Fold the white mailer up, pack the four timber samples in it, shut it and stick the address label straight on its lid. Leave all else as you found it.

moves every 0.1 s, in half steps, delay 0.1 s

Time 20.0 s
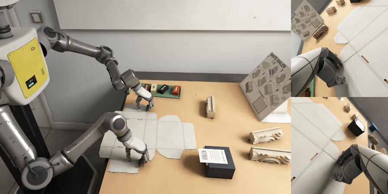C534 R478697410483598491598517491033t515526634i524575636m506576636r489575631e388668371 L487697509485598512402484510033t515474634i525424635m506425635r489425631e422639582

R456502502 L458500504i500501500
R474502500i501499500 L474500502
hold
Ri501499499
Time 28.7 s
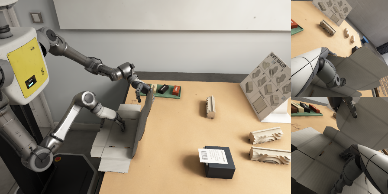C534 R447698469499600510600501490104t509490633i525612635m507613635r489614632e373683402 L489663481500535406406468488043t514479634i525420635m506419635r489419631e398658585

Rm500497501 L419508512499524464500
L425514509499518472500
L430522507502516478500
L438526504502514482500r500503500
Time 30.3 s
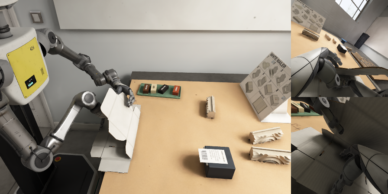C534 R447698469499600510600502490104t509490633i525612635m506613635r489614632e373683402 L465668484491537408400500509043t514479634i525420635m506419635r489420631e384657595

L562476492498488522500
Rm500495502 L566480492498486524500
L571486489499480530500
L573492487501474536500
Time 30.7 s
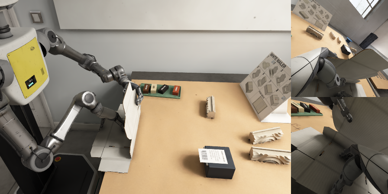C534 R447698469499600510600502490104t509490633i525612635m506613635r489614632e373683402 L479664482494534406401483501043t514479634i525420635m506419635r488419631e395657589

L577502487502472540500
L575510489502472540500
L567516510500474538500
Rm501495503 L555518533497478534500
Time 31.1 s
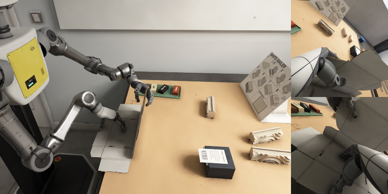C534 R447698469499600510600502490104t509490633i525612635m506613635r489614632e373683402 L495665480502533406412456483043t514479634i525420635m506419635r488419631e406658579

L544516558496484526500
L537510575498488520500e509466531
L524508580499492512500e498464542
L513502577
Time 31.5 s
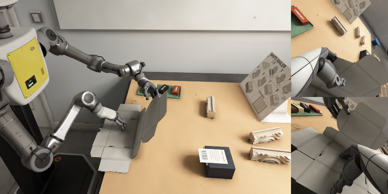C534 R447698469500600510600501490104t509490633i525612635m507613636r489614632e373683402 L505668493506531405424439475043t514479634i525420635m506419635r488419631e408652585

Rm500495501 L504500562
L502498546
L502498524
hold
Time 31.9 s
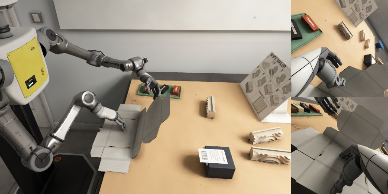C534 R447698469500600510600501490104t509490633i525612635m506613635r489614632e373683402 L506668506506531405425439475043t514479634i525420635m506419635r488419631e405648590

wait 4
Rm500495501
hold
hold
R496494498500500504500t501506501i500494501m500495501r500496500 L480498502504516482500t501496500i500502501m500503500r500503500
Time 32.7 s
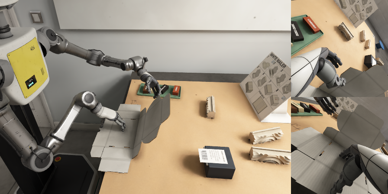C534 R447698469499600510600502490104t509490633i525612635m506613635r489614632e373683402 L506668506506531405425439475043t514479634i525420635m506419635r488419631e405648590

R496476498500500500500t501509501i500491501m500492501r500493500 L463498508508530461500t501493500i500506501m500507500r500507500
R499460492502502498500t502511500i500489500m500491500r500490500e516494499 L449498513511538451500t502490500i499509500m500510500r500510500
R502454478504502496500t502510500i500490500m500491500r500490500 L445496513511540449500t502489500i499511500m500511500r500511500
R505466449506500495500t502510500i500490500m500490500r500490500e506492455 L447496513511542449500t502491500i500506500m500505500r500505500
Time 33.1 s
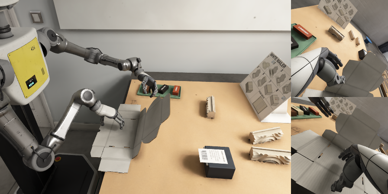C534 R447691468501599511599500490082t511502634i525599636m507602636r489603632e375683402 L497669508494538408406468493024t515469634i525429636m506430635r488430631e398644598

R509480427510500497500t502510500i500490500m500490500r500490500e495492428 L449496511511542449500t501497500i500506500m500505500r500505500
R512488413512500499500t502510500i500490500m500489500r500489500e482490419 L449496511511542449500t500499500i500503500m500501500
R512490409512500501500t502511500i500490500m500489500r500489500e473490424 L447496511509542449500t501492497i499507498m500504499r500503500e480486518
R510488409512500499500t502510501i500489500m500489500r500489500e469488427 L445494511509542449500t500499500i500502500m500502500e474510506
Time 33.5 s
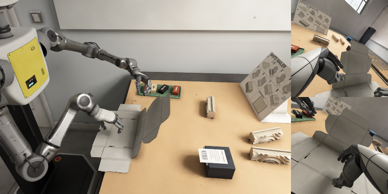C534 R450688451502598518599499490056t513515634i525586636m506588636r489589632e372681386 L486669511484550415402504521012t516463634i524435635m506434635r488435631e394638605

R510488411512500499500t501509500i500489499m500489499r500490500e469486427 L445496509511544449500t500496499i500503499m500502499e474528496
R512488409512500499500t501508500i500494500m500494500r500495500 L446496503511544451500t501487495i499508497m500504498
R512490409512500499500t500503500i500496500m500494500r500494500 L449498493511544451500t499502500i501500500m500499500
R514488408512500499500t500503500 L458508464514544453500t500496499i500503500m500502500
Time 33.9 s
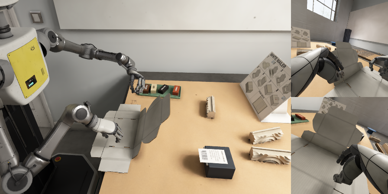C534 R452685433503596527600500490036t514525634i525576636m506578636r489579632e365677371 L475669512481564425420534550000t518455631i524441633m506437634r488435631e388643604

R518490410514502501500t500504499i500497499m500498499 L468518435518544452500t500489496i499506498m500504499
R534494416516502504500t501514497i499492498m500496499 L477524408520544454500t501482493i498510496m500506498
R549500423519502508500t500502500i500499500m500499500 L482526395522544456500t498509503i501494501m500497501
R562504430521504512500t499497501i500503501 L484528389522542458500i501494502
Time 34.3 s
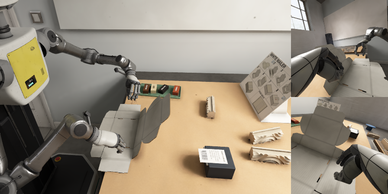C534 R459684416500592538599504490023t516533633i524570634m506574635r489576632e362671359 L470675496484579441455547576000t518452631i524441634m506440633r488435631e397649595

R566506438523504514500 L484530391520540458500
R571504443523504514500m500501500 L485532399519534462500
R571506447523504514500 L488536411515528470500
R569512463526504516500t500499500 L491540425512520481500
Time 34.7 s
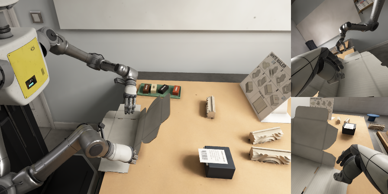C534 R474686404491584554598517490031t515527634i525575635m506575635r489576632e372665355 L468683475493589456489543589011t516463634i525436636m506436635r488435631e409653582

R561520482526506518500 L494542436509514487500
R545524510522506516500 L495544444507510491500
R529524531517506512500 L497542450505508493500
R512518541513506507500 L497538464504506498500
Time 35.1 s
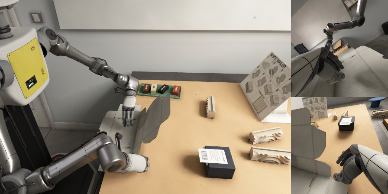C534 R484690405483572568595531491032t515527634i525575635m506575635r489576632e381664358 L467692463496592462500538592011t516463634i525436636m506436635r488435631e414657571

R502510542508504501500 L498530478504502498500
R496506541506502499500 L497526492502500498500
R495502535504502500500 L496520498
R498500522 L496514502
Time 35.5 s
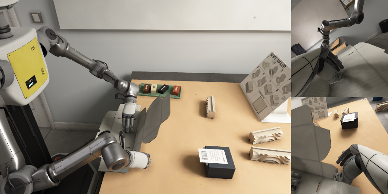C534 R484691413484568572594532490032t515527634i525575635m506575635r489576632e382667363 L467697460496593463501537593008t517460633i525436636m506436635r488435631e415659567

Lt499503501
Lt499505502
Lt499506502
R496498500 Lt499507503
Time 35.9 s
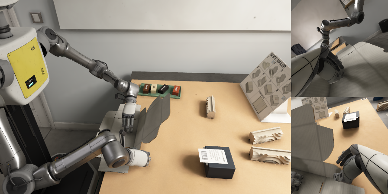C534 R484692414484568572594532490032t515527634i525575635m506575635r489576632e382667364 L467697460496593463501537593007t517459633i525436636m506436635r488435631e415659568

R478494504502500500500 Lt498508503
R461488510 Lt498509503
R451484517500500500500 Lt498510502
R452480523496500500500 Lt498511502
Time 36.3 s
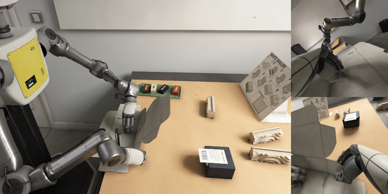C534 R478690416485568572594532490033t515527634i525576636m506575635r489576632e377669363 L467697460496593463501537593007t517459634i525436636m506436635r488435631e415658568

R452480529494498501500 Lt498511502
R457478532492496501500i500498500 Lt498512502
R464480540488494501500
R472482545484494501500 Lt498512502
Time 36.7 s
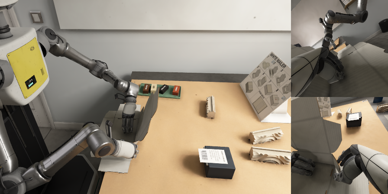C534 R469686422484572567594531489033t515527634i525577636m506575635r489576632e373671363 L467697460496593463501537593009t517460633i525436636m506436635r488435631e415659567

R484486546484492503500i500497499 Lt498513503
R494492545486492503500i500497499
R504496540488494501500 Lt498514503
R509500533490496501500i501499500
